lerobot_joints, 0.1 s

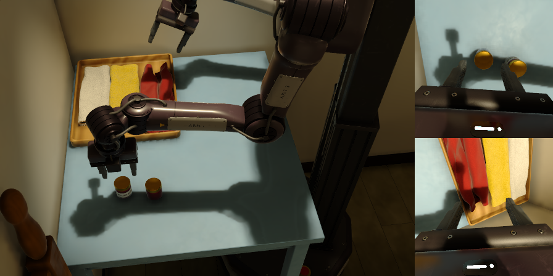R joints -9 -3 -4 122 -46 -87 -52, 445 -118 191, 40 12 -91, 89 15 42, 78. L joints 9 -1 11 91 31 -100 -116, 479 297 96, 3 -14 -99, -96 -27 0, 62. Torso joints 845. Base. Camera 145 962 1039, 11 -65 -75, -99 -16 0
{"right_j1.pos": -9.3, "right_j2.pos": -3.1, "right_j3.pos": -4.0, "right_j4.pos": 121.6, "right_j5.pos": -45.5, "right_j6.pos": -87.3, "right_j7.pos": -51.8, "right_grip.pos": 71, "left_j1.pos": 8.6, "left_j2.pos": -1.5, "left_j3.pos": 10.8, "left_j4.pos": 90.7, "left_j5.pos": 31.4, "left_j6.pos": -99.6, "left_j7.pos": -115.5, "left_grip.pos": 57, "t1.pos": 845.1, "forward.pos": 0.0, "left.pos": 0.0, "turn_left.pos": 0.0}

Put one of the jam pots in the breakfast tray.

{"right_j1.pos": -9.3, "right_j2.pos": -3.1, "right_j3.pos": -4.0, "right_j4.pos": 121.6, "right_j5.pos": -45.5, "right_j6.pos": -87.3, "right_j7.pos": -51.9, "right_grip.pos": 71, "left_j1.pos": 8.6, "left_j2.pos": -2.0, "left_j3.pos": 11.2, "left_j4.pos": 89.8, "left_j5.pos": 31.2, "left_j6.pos": -98.5, "left_j7.pos": -115.7, "left_grip.pos": 57, "t1.pos": 845.1, "forward.pos": 0.0, "left.pos": -0.1, "turn_left.pos": 0.0}
